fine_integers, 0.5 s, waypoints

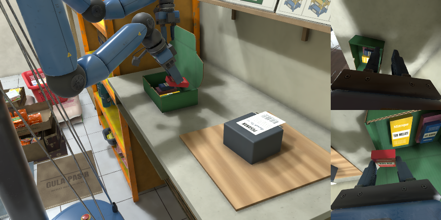R 484 -106 991, 44 -9 -89, 18 98 -1, 48. L 613 150 1042, -10 -20 -97, 98 -16 -7, 31. Base. Camera -18 -949 1401, 41 77 -48, 86 -50 -6
48388,-10635,99137,2323,26631,-670,4844,61300,15021,104237,23064,19760,-3161,3087,0,0,0

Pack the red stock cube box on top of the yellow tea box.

50340,-5752,92351,2275,26659,-586,4723,61307,15045,104253,23059,19756,-3167,3087,0,2,-1
